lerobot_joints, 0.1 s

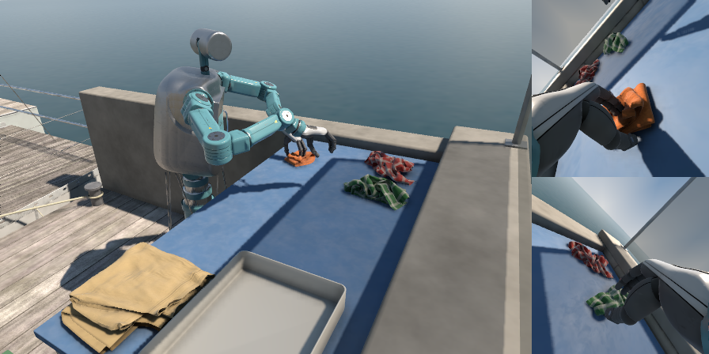R joints 68 71 -56 118 44 -53 47, 579 -311 163, 34 4 -94, 93 12 34, 40, tips 15 20 124, 21 74 125, 4 74 126. L joints 83 24 -93 110 36 -65 63, 486 -16 23, 4 -2 -100, -83 56 -5, 51, tips 15 -13 125, 21 -79 126, 4 -79 125. Torso joints 232. Base. Camera 363 -1665 752, -1 89 -46, 100 -1 -3
{"right_j1.pos": 68.2, "right_j2.pos": 71.1, "right_j3.pos": -55.6, "right_j4.pos": 118.4, "right_j5.pos": 44.0, "right_j6.pos": -53.0, "right_j7.pos": 47.0, "right_grip.pos": 41, "right_thumb_x.pos": 15.5, "right_thumb_y.pos": 19.7, "right_thumb_z.pos": 124.4, "right_index_x.pos": 21.3, "right_index_y.pos": 74.4, "right_index_z.pos": 125.5, "right_middle_x.pos": 4.0, "right_middle_y.pos": 74.1, "right_middle_z.pos": 125.5, "left_j1.pos": 83.2, "left_j2.pos": 23.6, "left_j3.pos": -93.0, "left_j4.pos": 110.1, "left_j5.pos": 36.2, "left_j6.pos": -64.7, "left_j7.pos": 62.5, "left_grip.pos": 53, "left_thumb_x.pos": 15.2, "left_thumb_y.pos": -13.3, "left_thumb_z.pos": 124.6, "left_index_x.pos": 20.9, "left_index_y.pos": -79.1, "left_index_z.pos": 125.5, "left_middle_x.pos": 4.1, "left_middle_y.pos": -79.1, "left_middle_z.pos": 124.6, "t1.pos": 232.4, "forward.pos": 0.0, "left.pos": 0.0, "turn_left.pos": 0.0}

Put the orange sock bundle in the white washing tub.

{"right_j1.pos": 68.3, "right_j2.pos": 71.0, "right_j3.pos": -55.6, "right_j4.pos": 118.2, "right_j5.pos": 44.1, "right_j6.pos": -53.0, "right_j7.pos": 46.9, "right_grip.pos": 41, "right_thumb_x.pos": 15.3, "right_thumb_y.pos": 19.8, "right_thumb_z.pos": 124.4, "right_index_x.pos": 21.3, "right_index_y.pos": 74.7, "right_index_z.pos": 125.2, "right_middle_x.pos": 4.3, "right_middle_y.pos": 73.9, "right_middle_z.pos": 125.0, "left_j1.pos": 82.7, "left_j2.pos": 23.4, "left_j3.pos": -93.4, "left_j4.pos": 109.5, "left_j5.pos": 36.4, "left_j6.pos": -64.4, "left_j7.pos": 62.3, "left_grip.pos": 55, "left_thumb_x.pos": 15.0, "left_thumb_y.pos": -13.0, "left_thumb_z.pos": 124.6, "left_index_x.pos": 20.9, "left_index_y.pos": -80.8, "left_index_z.pos": 125.5, "left_middle_x.pos": 4.1, "left_middle_y.pos": -81.1, "left_middle_z.pos": 125.6, "t1.pos": 231.8, "forward.pos": 0.0, "left.pos": -0.1, "turn_left.pos": 0.0}
